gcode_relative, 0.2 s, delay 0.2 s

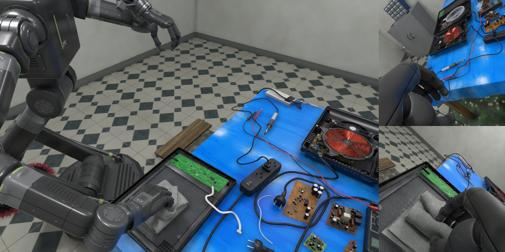R 369 -509 46, 19 25 -95, 55 78 31, 21, tips 15 30 124, 21 66 125, 4 66 125, -13 66 121, -27 68 109. L 435 -23 326, 16 -7 -98, -93 33 -17, 28, tips 15 -25 124, 21 -68 125, 4 -68 125, -12 -69 122, -28 -71 109. Camera 428 -914 667, 8 77 -63, 99 -10 0

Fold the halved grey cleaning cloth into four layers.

T1 G91 G1 X-3.7 Y-3.7 Z0.0 A0.0 B0.0 C0.0 S24.4
T1 M100 (middle) -0.1 -0.9 -0.1
